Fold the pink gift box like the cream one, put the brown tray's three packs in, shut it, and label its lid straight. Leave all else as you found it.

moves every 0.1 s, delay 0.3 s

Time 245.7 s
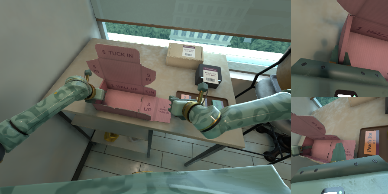C556 R529618327469557576594531515000e615561288 L444643348510588546598500479009e397590264

hold
hold
R492512517
R484525533e477507518
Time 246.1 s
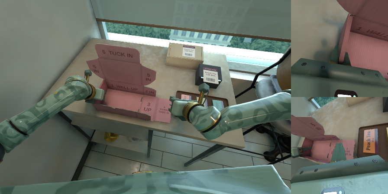C556 R530618327470557576594532513000e615562288 L444643348510588546598500479009e396590264

R481529539e472508520
R483528537e473508517
R489525533e477507512
R494522529e482506509
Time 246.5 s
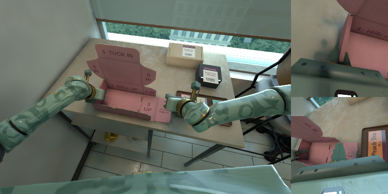C556 R526623334470557576594532513000e610563292 L444643348510588546598500479009e396590265

R494518523e484505507
R492514517499500500500
R485508504499501499500
R479504491498501499500
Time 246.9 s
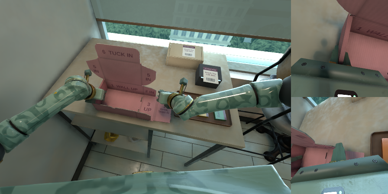C556 R521635350470557576594532513000e600566298 L444643348510588546598500479009e396590264

R477501482496501498500
R476499479495502496500e479505507
R475499480494504494500e472505509
R475499483492505493500e468505509
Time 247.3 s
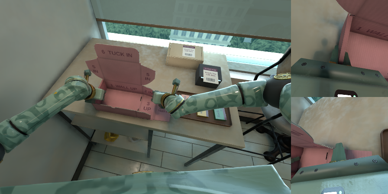C556 R515639350472560575595531511000e594570300 L443643348508588546598501481009e397590264

R474499489491506492500e464504509
R474499495491507491500e459503508 L501499499
R474499502492508491500e456500507
R474498507492508492500
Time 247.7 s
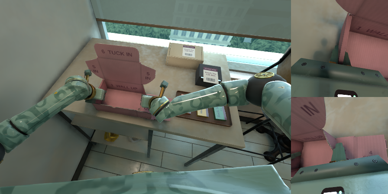C556 R504638342482569570597523502000e583572303 L444643348509588546598500480009e397590264

R476498512492508492500
R480498515493507493500
R486498517496504496500
R491499517
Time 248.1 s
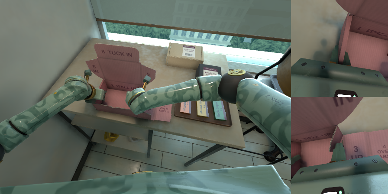C556 R494638343497578563599511490000e565572306 L444643348510588546598500479009e396590264

R496499511500500500500
hold
hold
hold
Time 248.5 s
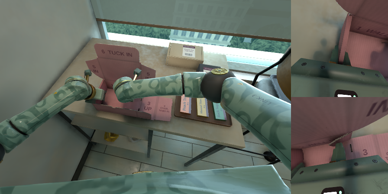C556 R488638351507582557598503483000e553571306 L444643348510588546598500480009e397590264

R505485490494501501500
R510471480489501501500e518483509
R512466475487501501500
R512468472486502501500
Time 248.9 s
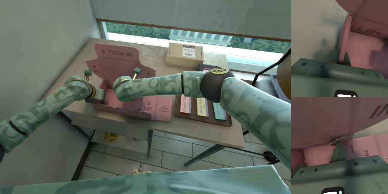C556 R488638351507582557598503483000e552571306 L444643348510588546598500479009e397590264

R511474468485502501500
R512481463485501501500
R513490456486500501500
R513496451486500502500
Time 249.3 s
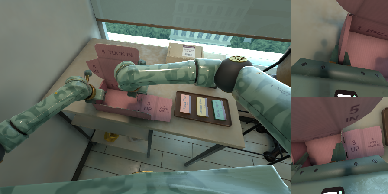C556 R492624340506592539598502480000e560564309 L444644348510588546598500479009e396590264

R513504452486500502500
R512512458488501502500
R509522468490501501500
R507530480492500501500
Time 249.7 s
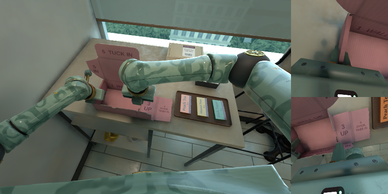C556 R497620324504597523598501480000e568560310 L444644348510588546598500479009e396590264

R506533492495500501500
R505531501497500500500
R505522511498500500500
R504511520
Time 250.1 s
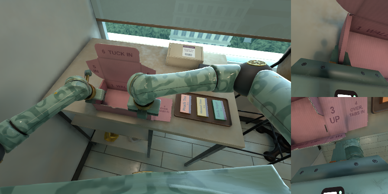C556 R501631310501600507598500479000e573566308 L444643348510588546598500479009e397590264

R502504526
R499501528
R493499528
R487499525
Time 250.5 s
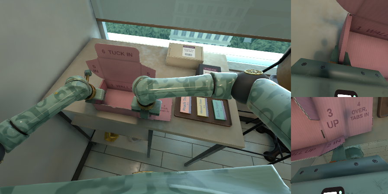C556 R503639316501600505598500479000e574572305 L444643348509588546598501480009e397590264

R480499518
R475499512
R472499506
R471499499
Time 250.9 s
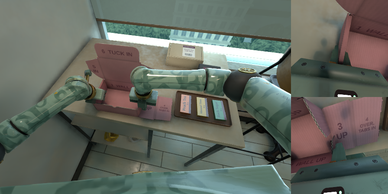C556 R499639327502600504598499479000e569571306 L444644348509588546598500480009e397590264

R473499491
R477500486
R486500489
hold
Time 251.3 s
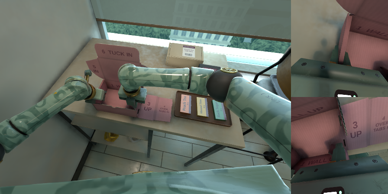C556 R487639329502600504598499479000e557571306 L444644348510588546598500479009e396590264

hold
hold
hold
R508481503
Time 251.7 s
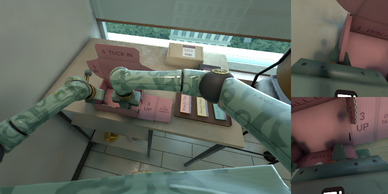C556 R482639325501600505598500479000e551571305 L444643348510588546598500479009e396590264

R516464507
R523458508501500502500 L500499500500499499500
R527464506501500503500
R534471504502500504500e543490503 L500499499500500498500
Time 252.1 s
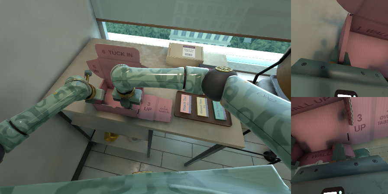C556 R485634326501600505598500479000e553570306 L444643348510588546598500479009e397590264

R539478501502500506500 L500499500500500496500
R543483499503500507500 L500499500499500495500
R545485498504500508500 L500499500499500495500
R546489497504500509500 L499499500499500495500
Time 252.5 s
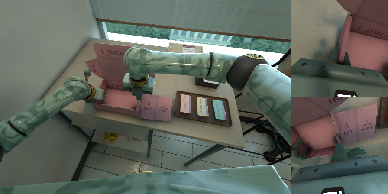C556 R495621329497600507598504479000e568562310 L444643348511588546598498479009e396590264

R545492496503500511500 L499499499499500494500
R544497496503500512500 L499499499498500493500
R544501496503500513500 L499499500498500492500
R541506496502500514500 L499499500499500491500
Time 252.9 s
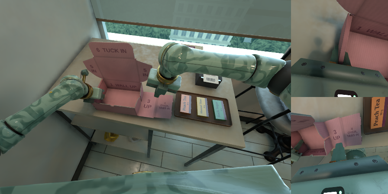C556 R516614328483598513596520480000e593562304 L444643348518588544597490480009e395589263

R535511496502500514500 L499499500499500492500
R522519498502500512500 L499499500499500494500
R510527500502500509500 L499499500
R500532501502500508500
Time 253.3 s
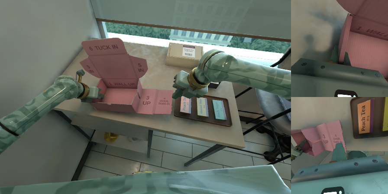C556 R534616327463592517590539481000e616563286 L443643348529586542595478480009e393589262

R494531502501500507500 L499500500500500499500
R485521503501500504500
R478509504 L500500499500500500500
R474498504 L501500499500500503500
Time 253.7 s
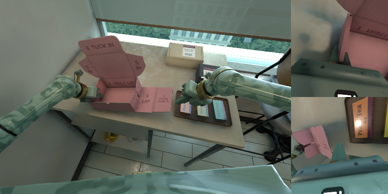C556 R537628327451585519583552482000e623567275 L443643348532585541595474480009e392588261

R474490505500500499500 L501499499501500506500
R474485505500500499500 L502498500502500507500
R472485505500500498500 L506498499502500507500
R472485505 L506498499502501507500
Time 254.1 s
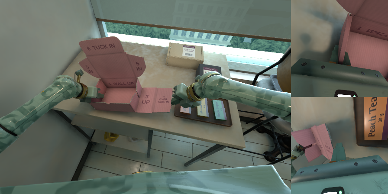C556 R529630329449584520582554482000e618573278 L442643348528586542596478480009e393588262

R472485505499500498500 L505498499502501507500
R470486505 L507498498501501505500
R470489506500500500514 L506498498501501504500
R473493505501500501500
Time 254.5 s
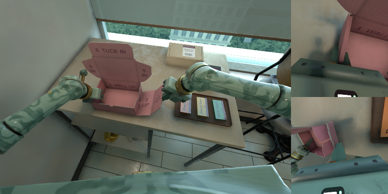C556 R518624331452586519584551482000e610574286 L442643348514588545598494481009e394589263

R477497504501500503540 L501498499500501501500
R486503503502500506540
R493507502502500508515 L501499500
R498506501502500506500
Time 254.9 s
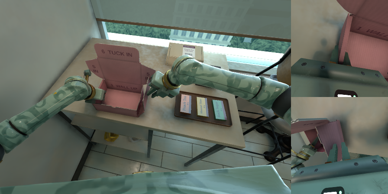C556 R506620333452586519584551482028e600574294 L444643348510588546598500480009e396590264

hold
hold
hold
L500499499
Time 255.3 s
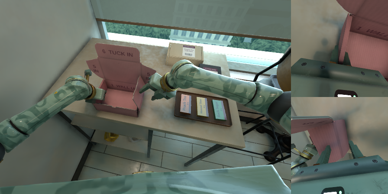C556 R503622334445581521579559483058e599578292 L444643348509589546598501480009e396590264

R499501500500500500519
R495506501501500504500
R490510501502500509503
R487511502501500509500
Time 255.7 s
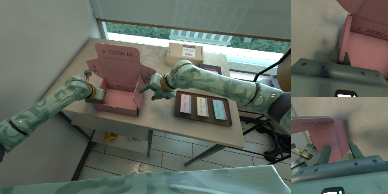C556 R503622334444581521579559483063e599578292 L444643348509589546598500480009e397590264

R485509503500500506493
R483506504499499500500
R484506503498499495496
R485507502496499488500
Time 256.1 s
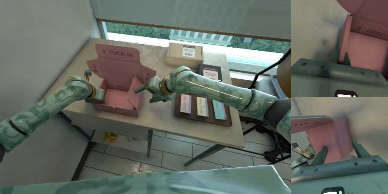C556 R499626335437575522573566484079e598582289 L444643348509588546598501480009e396590264

R488509502494498482497
R491511502493499477500
R494513501494500475493
R497515500495500475500
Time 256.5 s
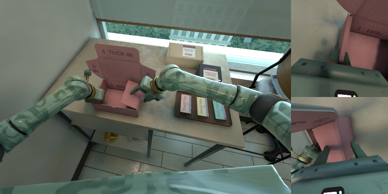C556 R492629336444581517579558483065e590583294 L444643348509588546598501480009e396590264

R500516500497500477489
R503516500499501479500
R503516499500501483490
R505517499503501487500
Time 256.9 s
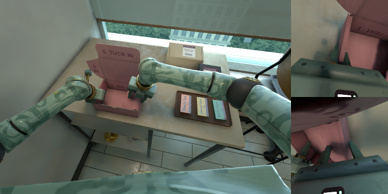C556 R490635337475597509595526480049e573576303 L444643348508588546598501480009e397590264

R504515499505500491490
R505512500507500493490
R503507501510501496494
R504504502512501497500
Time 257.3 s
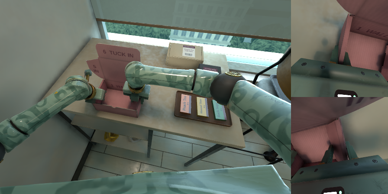C556 R492641337499599511598503479032e560573305 L443643348508589546598502480009e397590265

R506504502512500497490
R507503504512500497490
R507504505513501496490
R508504505513501495500
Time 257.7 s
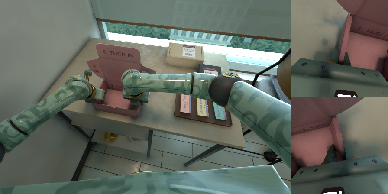C556 R493643337504597525598501479027e560574305 L444643348508588546598501480009e397590265

R508504505512501495490
R508505504508501497490
R506505503504501498491
R505505503
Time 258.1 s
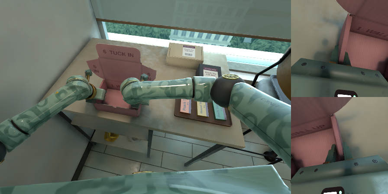C556 R494642338507591541598501480020e561575305 L444643348508589545598501481009e397590265

hold
R504507503
R504509502500502498494
R504511502
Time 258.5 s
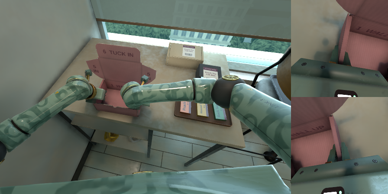C556 R495642339507589546598502480013e561576304 L444643348507589545598502481009e397590265

R503512502
R503513502
R503513501
R503511501499502499505
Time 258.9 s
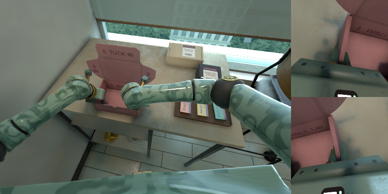C556 R495643339508588546598501481010e561576304 L444643348507589545598502481009e397590265

hold
hold
hold
hold
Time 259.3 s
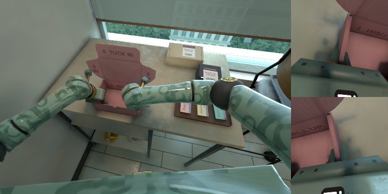C556 R495645339508589546598501481010e561577304 L444643348507589545598502481009e397590265

hold
R500500500500500500500
hold
hold
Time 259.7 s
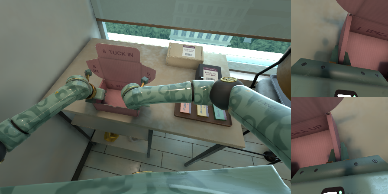C556 R495645339508589546598501481009e561577304 L444643348507589545598502481009e397590265

hold
hold
R500500500500500500500
hold
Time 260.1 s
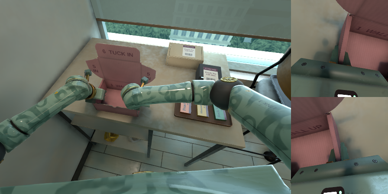C556 R495645339508588546598501481009e561577303 L444643348507589546598502481009e397590264

hold
hold
R500500500500500500515
hold
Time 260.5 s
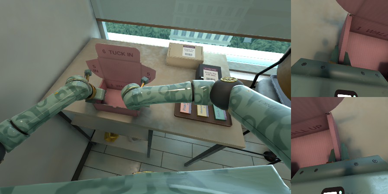C556 R495644339508588546598501481009e561577303 L444643348508588546598502481009e397590265

hold
hold
R501499499
R501485496500502499500
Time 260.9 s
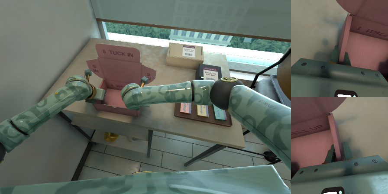C556 R495644339508588546598501481024e561577303 L444643348508588546598502481009e397590264

R501469493
R500457491
R502453490500500500516
R514459491498500500500 L500498500
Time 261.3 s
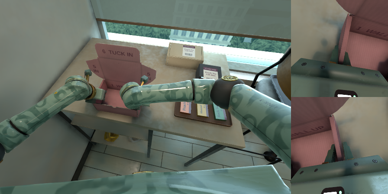C556 R495640338510588546598500480024e561576304 L444643348510588546598500480009e397590264

R530469492495501501515e532479507 L500496499
R546482493492501502500 L502495498500497500500
R556492493491500502504 L504495498500493500500
R559500494491500501500 L506497496500490499500
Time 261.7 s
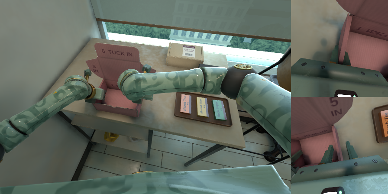C556 R499623334509589544598500480052e566569307 L444643348510588546598500480009e397590264

R558503494491501501505 L507499495500487499500
R556504494491501502500 L507500494500486500500
R555504494491500502505 L507499494500486500500
R553504494491500502500 L507499494500487500500
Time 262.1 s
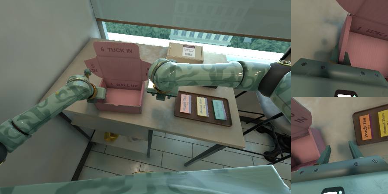C556 R522620332507594533598500479062e587564305 L445641346505588546600499491009e397591264

R548503495492501501500 L507500495500488500500
R533502496495501500500 L505503496500492500500
R517500498497500500500 L502505498
R505500499 L499504499500499500500
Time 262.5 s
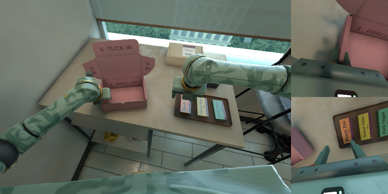C556 R545622330504598521598501479067e609561294 L448641344495588546599500512009e402595265

hold
hold
hold
R503519508
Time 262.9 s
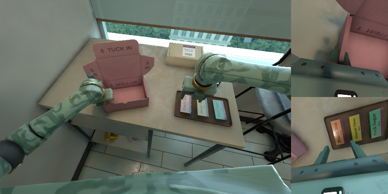C556 R552622329504599517598500478067e616560289 L449643343492589546599500517009e405596265

R505539516 L500500500
R505545517
R504541514
R502534508
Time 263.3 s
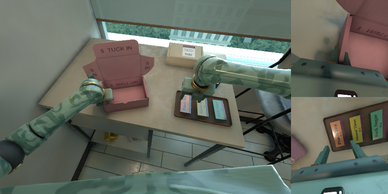C556 R553628332504599516598500478067e615561289 L449643344492589546599500517009e405597265

R501527503
R500515501
R500505500
hold
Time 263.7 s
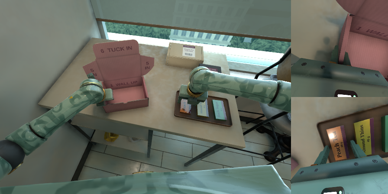C556 R554643336504599516598499478067e611570288 L449643343492589546599500517009e405597265

R500500499501500500497
R500500499501500500496
hold
R500499500500500500497
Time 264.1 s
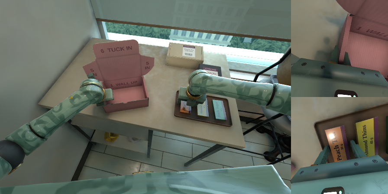C556 R554647336504599517598500478067e610571288 L449643344492589546599500517009e405597265

hold
R500499500500500500497
hold
R500500499500500500497
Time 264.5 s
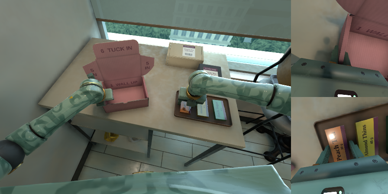C556 R554647336504598517598500478060e610572288 L449643344492589546599500517009e405597265

hold
R500500500500500500497
hold
hold
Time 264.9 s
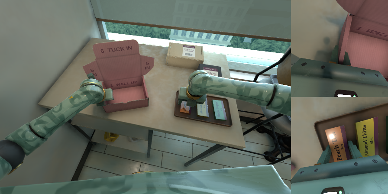C556 R554647336504598517598500478054e610572288 L449643344492589546599500517009e405597265

hold
R500499499500500500497
R500499499500500500496
R500499500500500500509
